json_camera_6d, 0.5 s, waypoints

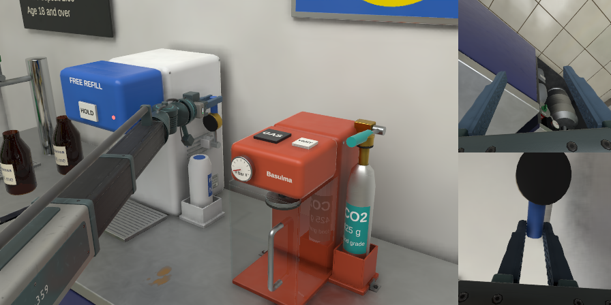R -44 -154 1370, 48 -30 82, -87 -16 46, 22. L -691 176 1204, 3 93 37, -99 7 -10, 80. Camera 712, -3 -93 -37
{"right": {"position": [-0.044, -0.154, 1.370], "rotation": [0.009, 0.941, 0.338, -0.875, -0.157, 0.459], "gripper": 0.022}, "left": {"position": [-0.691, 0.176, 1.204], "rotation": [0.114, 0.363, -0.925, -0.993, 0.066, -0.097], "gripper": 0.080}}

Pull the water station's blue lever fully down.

{"right": {"position": [-0.090, -0.107, 1.324], "rotation": [-0.054, 0.966, 0.251, -0.828, -0.184, 0.530], "gripper": 0.000}, "left": {"position": [-0.691, 0.177, 1.205], "rotation": [0.114, 0.364, -0.925, -0.993, 0.066, -0.096], "gripper": 0.080}}
